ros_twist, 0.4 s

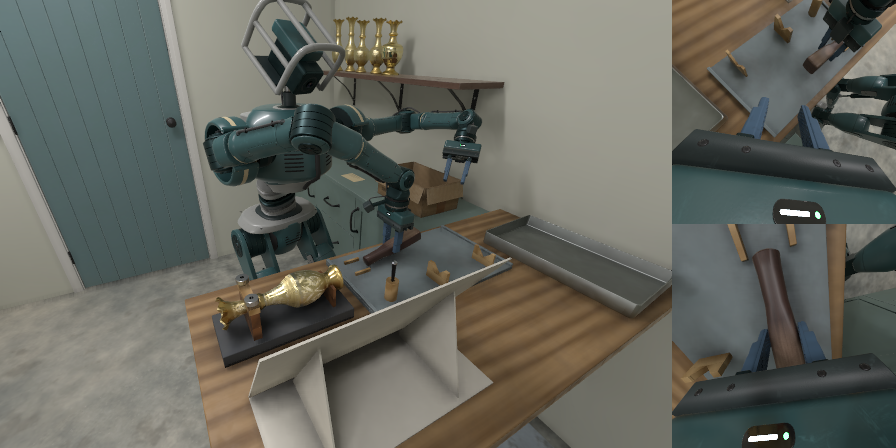R 379 100 890, -1 -1 -100, -97 24 0, 39. L 402 367 1042, 23 -60 -77, -93 -38 1, 42. Base. Camera 861 -568 1379, -65 60 -46, 67 74 2

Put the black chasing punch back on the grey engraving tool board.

right_twist: {linear: {x: 0.004, y: 0.019, z: -0.057}, angular: {x: 0.00, y: 0.00, z: 0.00}}
right_gripper: {position: 0.001}
left_twist: {linear: {x: 0.000, y: 0.000, z: 0.000}, angular: {x: 0.00, y: 0.00, z: 0.00}}
left_gripper: {position: 0.042}
cmd_vel: {linear: {x: 0.000, y: 0.000}, angular: {z: 0.000}}
